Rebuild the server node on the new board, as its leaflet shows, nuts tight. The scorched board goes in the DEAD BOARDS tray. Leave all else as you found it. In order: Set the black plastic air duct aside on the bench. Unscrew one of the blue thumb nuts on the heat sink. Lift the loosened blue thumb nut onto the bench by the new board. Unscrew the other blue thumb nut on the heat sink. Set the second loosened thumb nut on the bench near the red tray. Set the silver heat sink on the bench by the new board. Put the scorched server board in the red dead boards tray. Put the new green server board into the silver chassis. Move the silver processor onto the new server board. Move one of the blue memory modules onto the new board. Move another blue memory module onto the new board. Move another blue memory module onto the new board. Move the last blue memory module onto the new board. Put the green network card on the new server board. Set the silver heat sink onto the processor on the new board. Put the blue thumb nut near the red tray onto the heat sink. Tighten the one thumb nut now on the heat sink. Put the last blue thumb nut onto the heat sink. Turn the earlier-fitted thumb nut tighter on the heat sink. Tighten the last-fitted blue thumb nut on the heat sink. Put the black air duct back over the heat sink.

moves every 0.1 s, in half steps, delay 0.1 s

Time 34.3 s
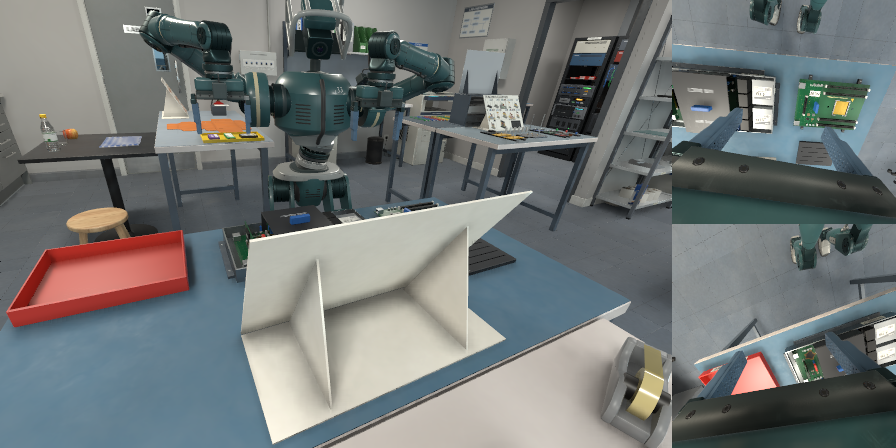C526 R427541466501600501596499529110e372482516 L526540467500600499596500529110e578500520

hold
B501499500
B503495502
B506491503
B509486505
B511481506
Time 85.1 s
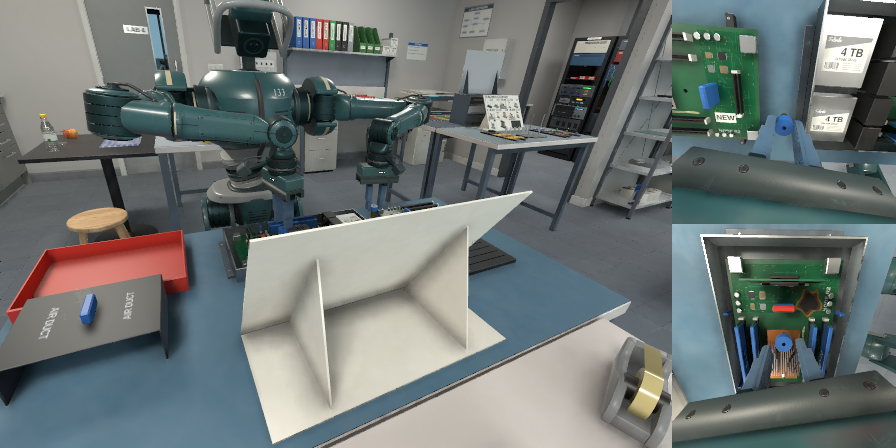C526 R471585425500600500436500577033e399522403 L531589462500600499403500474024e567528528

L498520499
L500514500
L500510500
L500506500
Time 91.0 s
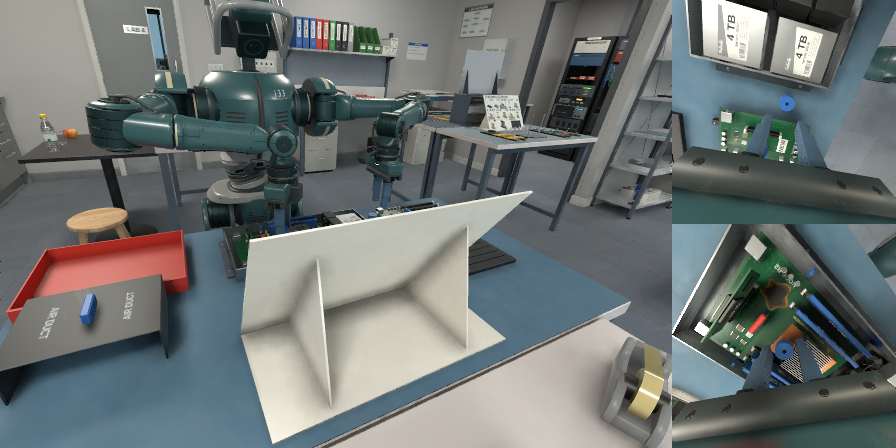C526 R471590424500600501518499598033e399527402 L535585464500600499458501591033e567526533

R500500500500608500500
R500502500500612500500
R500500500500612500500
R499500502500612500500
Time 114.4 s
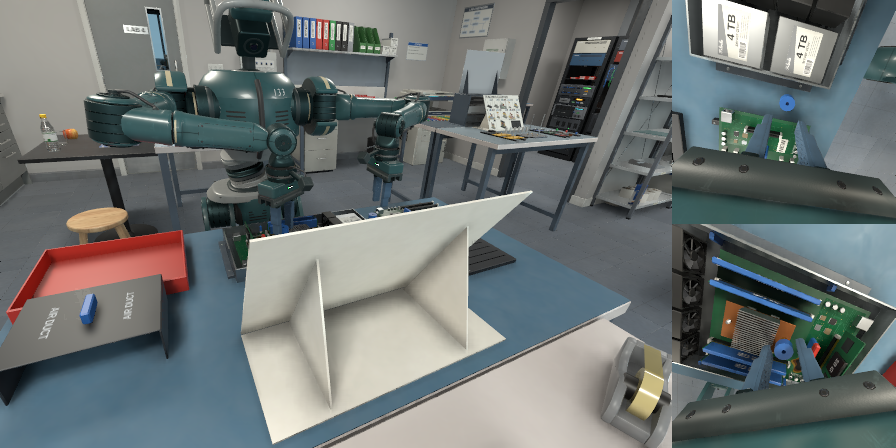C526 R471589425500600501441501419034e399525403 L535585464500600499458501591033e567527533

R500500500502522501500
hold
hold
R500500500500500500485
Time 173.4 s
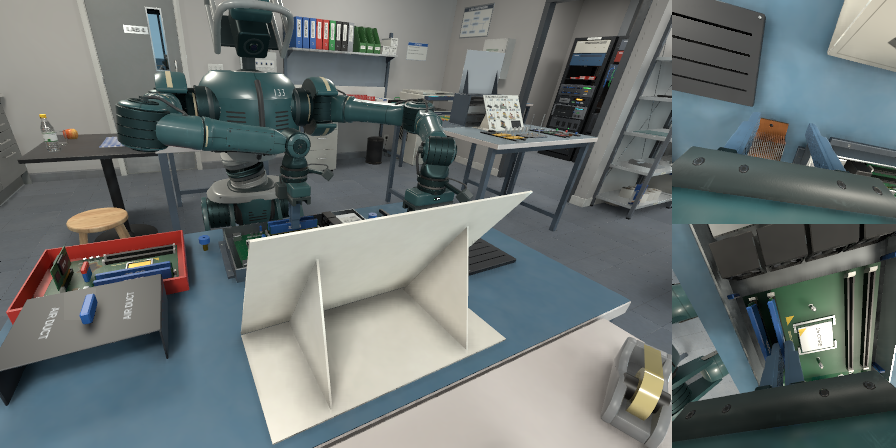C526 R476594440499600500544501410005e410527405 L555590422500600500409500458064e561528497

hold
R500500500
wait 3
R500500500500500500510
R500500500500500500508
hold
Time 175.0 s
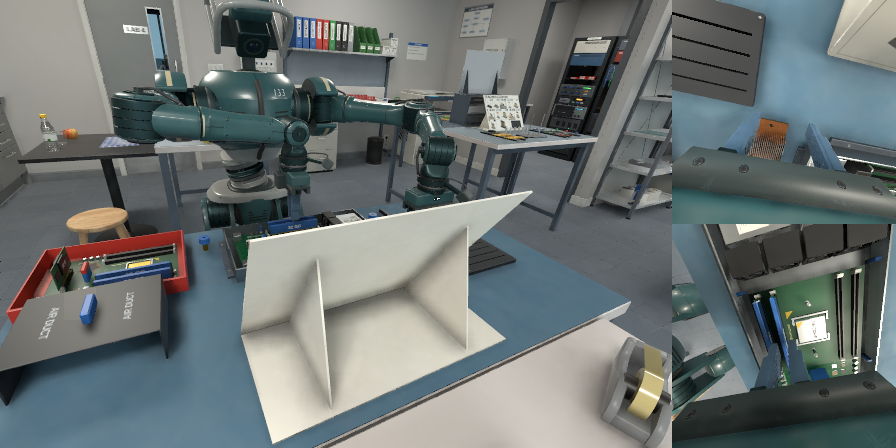C526 R475586439499600500544501410013e409523405 L555590422500600500409500458064e561528497

R449476458
R431486444
R420492437
R416498435
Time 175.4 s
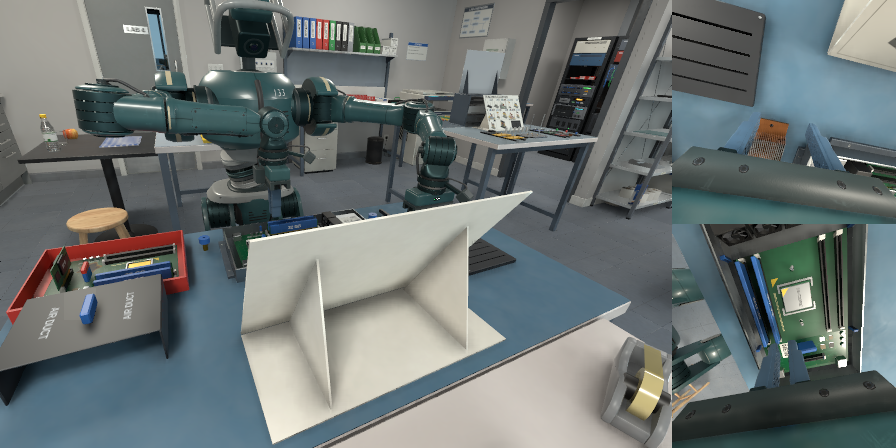C526 R463582430499600500544501410013e395521402 L555590422500600500409500458064e561528497

R416502435500500500500
R416502435
R414502434e403500517
R416502435
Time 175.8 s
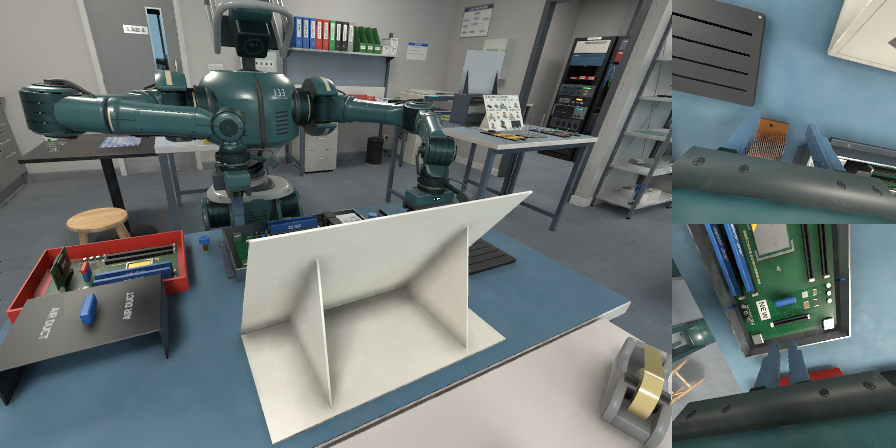C526 R447582417500600500544500410013e372522403 L555590422500600500409500458064e561528497

R416500435
R416502435
R414502434500500500500
R414502434
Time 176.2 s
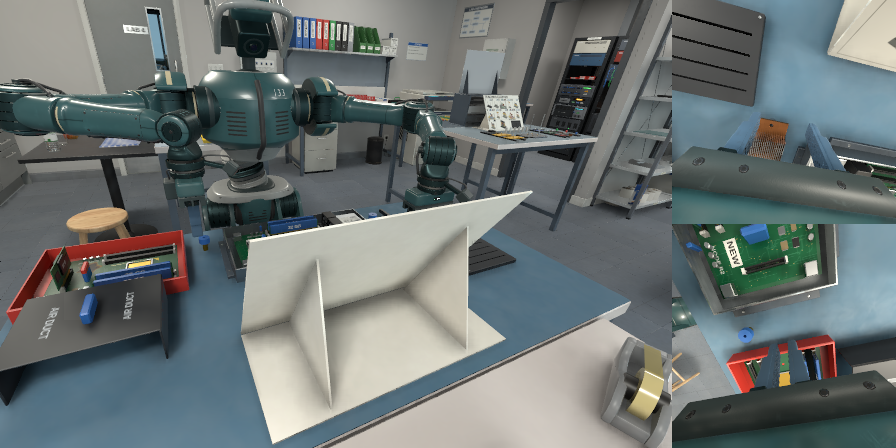C526 R426582401500600501544500410013e353523409 L555590422500600500409500458064e561528497

R418504436
R422510440
R434520448e469502523
R449530462
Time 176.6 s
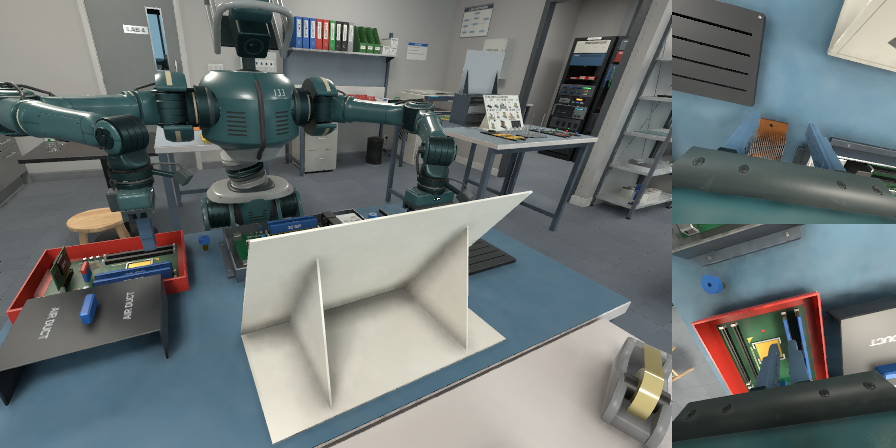C526 R409584388501600501544500410013e340525417 L555590422500600500409500458064e561528497

R471532477
R486528491
R498518499
hold
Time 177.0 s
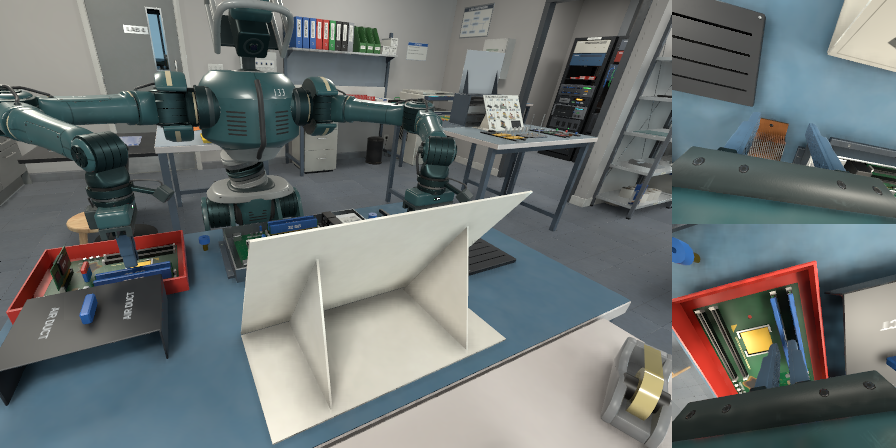C526 R403590383500600501544500410013e337527419 L555590422500600500409500458064e561528497

hold
hold
R503504499
R503510499
R500518500
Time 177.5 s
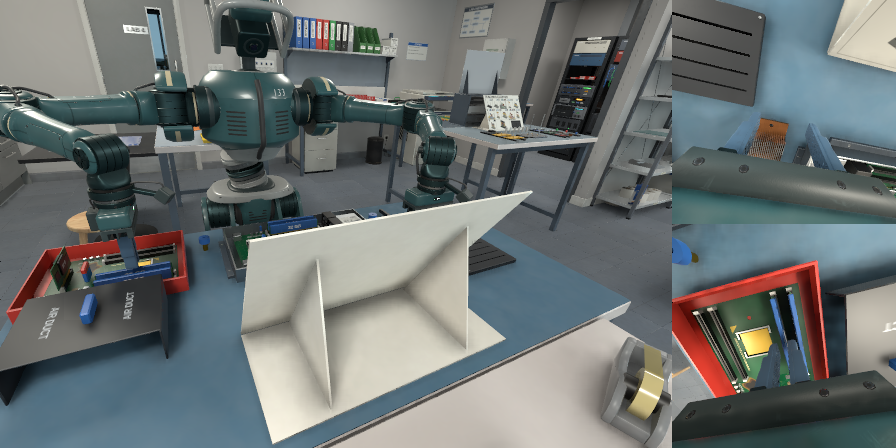C526 R403590384500600500544500410013e337527419 L555590422500600500409500458064e561528497

R500522500
R500520500
R500516500
hold
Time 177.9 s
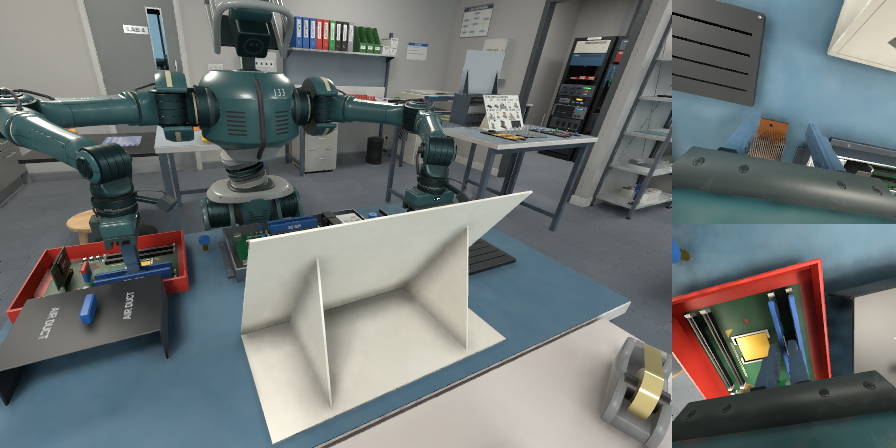C526 R404595384500600500544500410013e337528418 L555590422500600500409500458064e561528497

hold
hold
R500500500502500501487
hold
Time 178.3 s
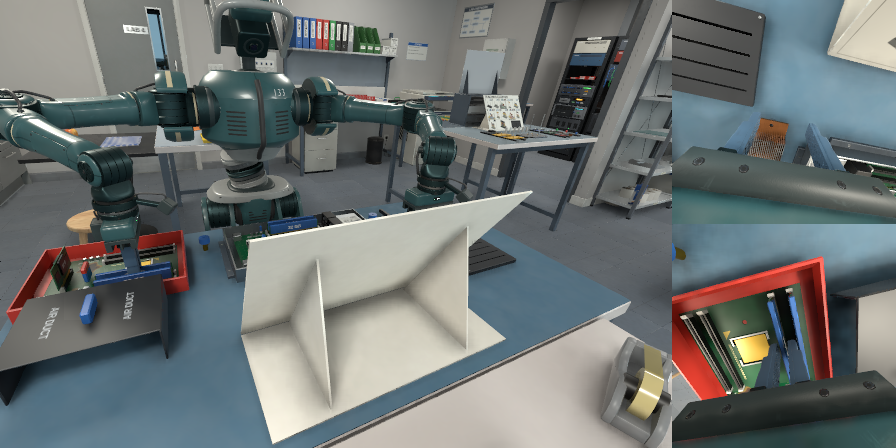C526 R404596384500600501544500410013e338528418 L555590422500600500409500458064e561528497

hold
hold
R500494500
R500482500
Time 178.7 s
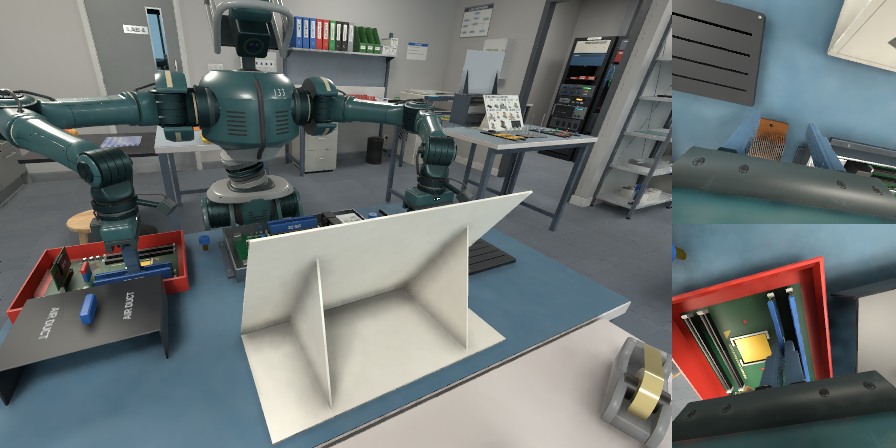C526 R404596384500600501544501410005e338528418 L555590422500600500409500458064e561528497

R500462500
R500446500
R505442503
R513448506
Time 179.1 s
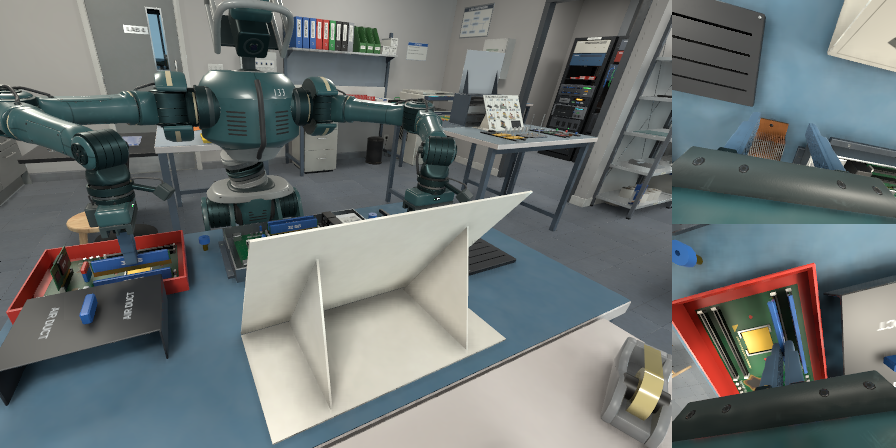C526 R404587384500600501544501410005e337527419 L555590422500600500409500458064e561528497

R530458512
R554470522
R575480530e549484468
R590490539e562482464
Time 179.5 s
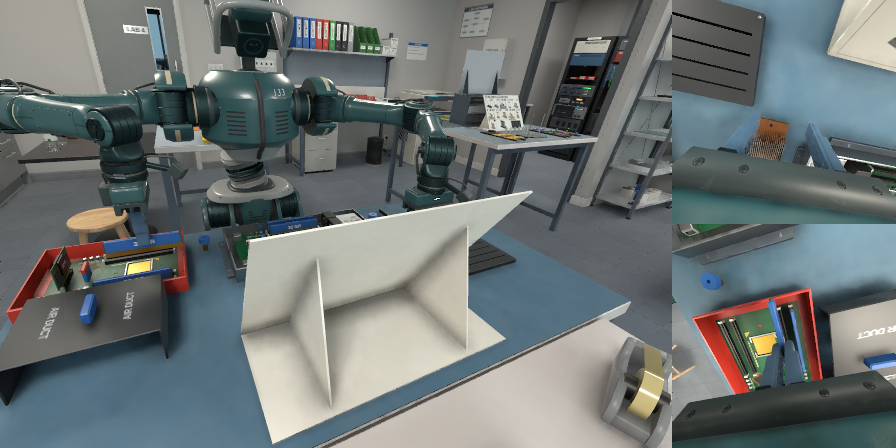C526 R412578387500600501544501410005e341524416 L555590422500600500409500458064e561528497

R597496543
R600498542
R600500542
R602500543499500497500
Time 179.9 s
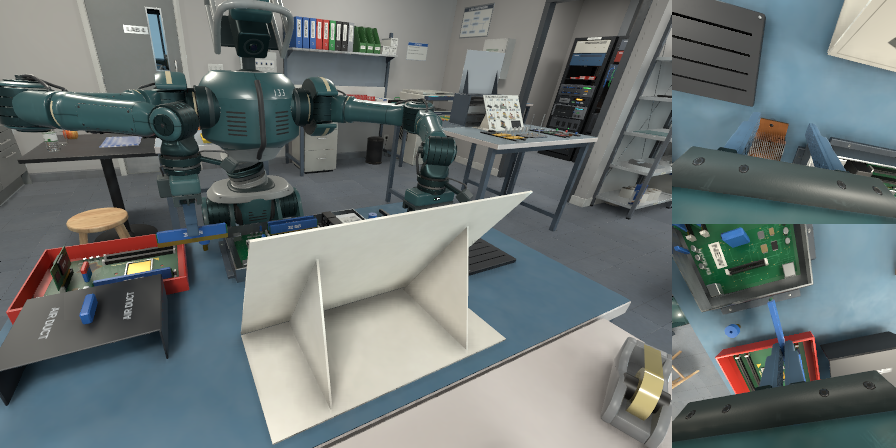C526 R433578396499600501544501410005e356521408 L555590422500600500409500458064e561528497

R599500544
R599500544e596488485
R600500542
R600500542
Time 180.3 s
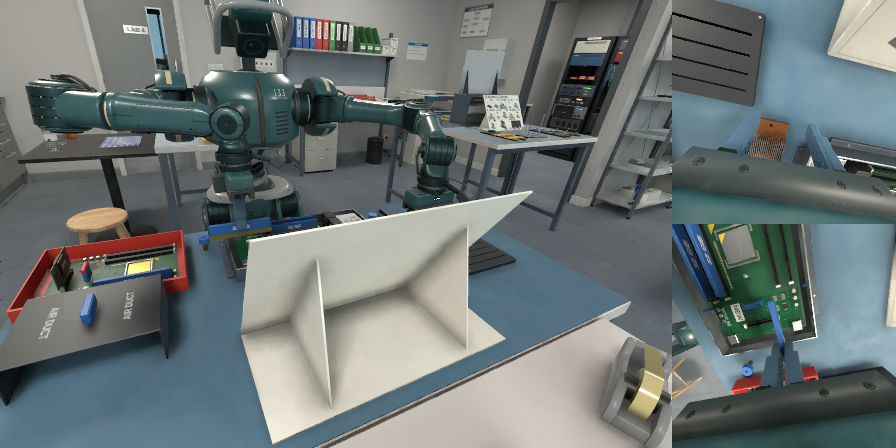C526 R455578405500600501544501410005e376520403 L555590422500600500409500458064e561528497

R597502543
R597504543
R590512539
R575522532
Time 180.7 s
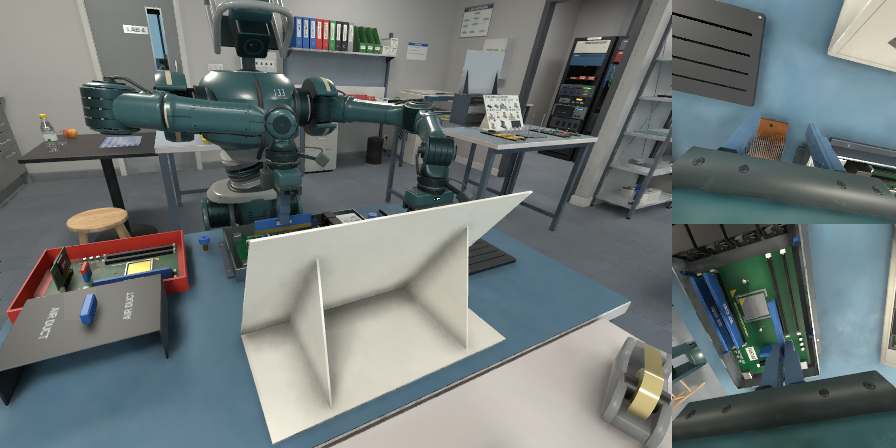C526 R476578414500600501544501410005e398520403 L555590422500600500409500458064e561528497

R554532522
R528540511
R509542504
R502534501
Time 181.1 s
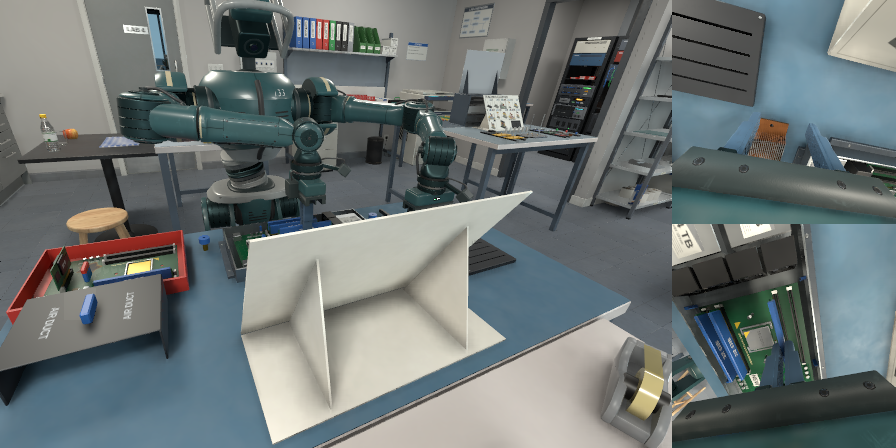C526 R486586419500600501544501410005e411523406 L555590422500600500409500458064e561528497

R500522500
R500510500
hold
hold
